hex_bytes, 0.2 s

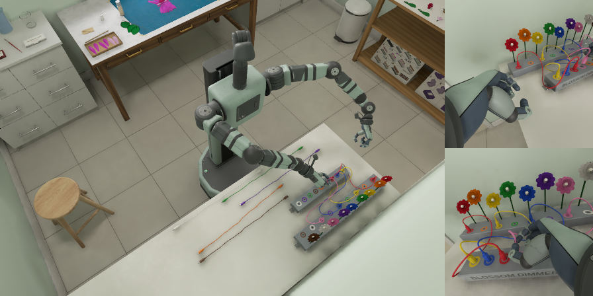R 515 1492 672, 83 51 25, 26 6 -96, 0, tips 15 30 91, 16 45 92, 5 37 56, -9 36 49. L 697 1474 872, -53 76 -37, -57 -1 82, 12, tips 14 -22 91, 15 -57 91, 5 -37 63, -9 -34 55. Base. Camera 1570, -2 86 50, 100 3 0

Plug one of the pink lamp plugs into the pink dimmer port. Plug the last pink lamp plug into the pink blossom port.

7F88068117C37237B4FFF800800800800800800800800800800800800800800800800800800DA5800800800800800800800800800800800800800800800
